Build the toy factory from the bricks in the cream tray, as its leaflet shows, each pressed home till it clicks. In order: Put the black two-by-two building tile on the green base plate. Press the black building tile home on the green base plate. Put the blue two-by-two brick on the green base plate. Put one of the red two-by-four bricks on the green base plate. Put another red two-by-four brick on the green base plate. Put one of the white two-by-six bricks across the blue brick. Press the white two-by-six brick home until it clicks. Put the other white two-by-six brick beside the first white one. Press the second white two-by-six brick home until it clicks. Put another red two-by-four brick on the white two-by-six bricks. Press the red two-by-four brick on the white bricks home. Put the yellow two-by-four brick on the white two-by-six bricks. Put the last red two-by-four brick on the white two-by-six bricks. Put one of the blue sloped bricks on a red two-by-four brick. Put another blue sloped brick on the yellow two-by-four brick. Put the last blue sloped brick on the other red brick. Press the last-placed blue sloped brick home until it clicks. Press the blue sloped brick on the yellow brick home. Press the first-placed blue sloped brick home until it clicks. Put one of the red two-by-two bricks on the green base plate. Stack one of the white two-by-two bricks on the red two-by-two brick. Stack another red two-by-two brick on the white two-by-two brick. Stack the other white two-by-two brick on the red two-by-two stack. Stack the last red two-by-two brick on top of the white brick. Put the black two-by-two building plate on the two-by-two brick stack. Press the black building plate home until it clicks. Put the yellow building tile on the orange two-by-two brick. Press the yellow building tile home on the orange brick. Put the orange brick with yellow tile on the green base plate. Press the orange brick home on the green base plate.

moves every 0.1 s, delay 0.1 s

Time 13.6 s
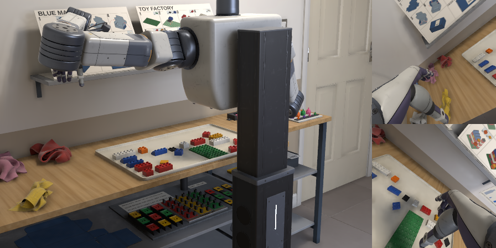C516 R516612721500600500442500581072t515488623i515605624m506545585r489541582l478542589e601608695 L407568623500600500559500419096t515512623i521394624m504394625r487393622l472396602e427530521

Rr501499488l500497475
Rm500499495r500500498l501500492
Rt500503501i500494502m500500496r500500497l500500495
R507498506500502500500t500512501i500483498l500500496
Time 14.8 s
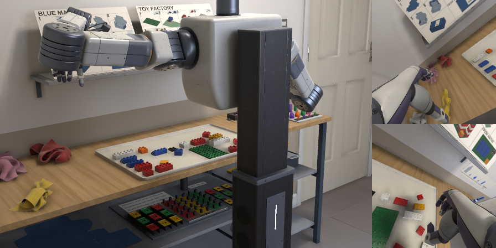C516 R545612744499600499475500597028t516517609i516575608m506543574r490540566l479539560e620601690 L407568623500600500559500419096t515512623i521394624m504394625r487393622l472396602e428530521

R536523531501518500500t500503498i500496499m500500499
R531533526501518500500t501512494i501490497m500500497r500500498l500500498
R526541521500517499500t501502497i500501501m499500500r500500501l500501500
R519547516500516499500m500500501r500500501l500500501
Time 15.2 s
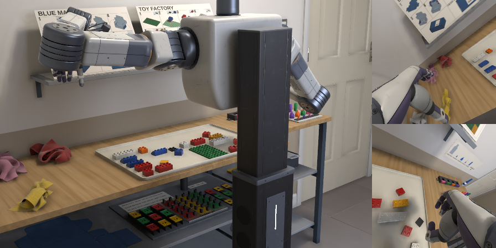C516 R559625755500600499501501600018t516523606i517569606m506543572r490540565l479539559e622603683 L407568623500600500559500419096t515512623i521394624m504394625r487393622l472396602e428530521

R513551511501515500500i499507502m500500502l500500501
R508553507501512500500t500498500e491514484
R504552504501508500500
R502547502500504499500
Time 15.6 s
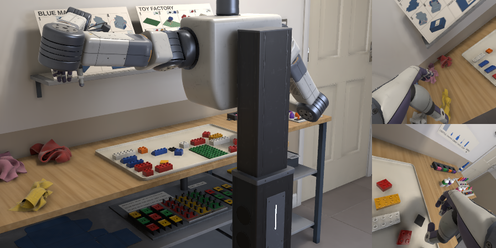C516 R563647759499600500518500598027t516518607i516576608m506543574r490540566l478539560e619609677 L407568623500600500559500419096t515512623i521394624m504394625r487393622l472396602e427530521

R501538501
R500527500
R500518499
R500509499
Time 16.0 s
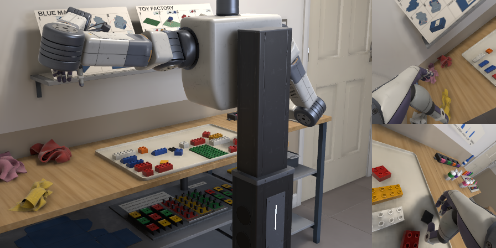C516 R564660759500600499519500598027t516518607i516576608m506543574r490540566l478539560e616611674 L407568623500600500559500419096t515512623i521394624m504394625r487393622l472396602e427530521

R500503500
hold
hold
R499512502
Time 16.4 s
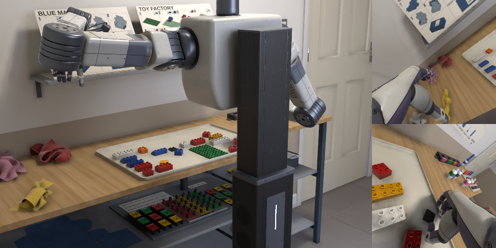C516 R564661759500600500519500598027t516518607i516576608m506543574r490540566l478539560e616612674 L407568623500600500559500419096t515512623i521394624m504394625r487393622l472396602e427530521

R498523503501500501500
R499521502
R500511501
R501508499
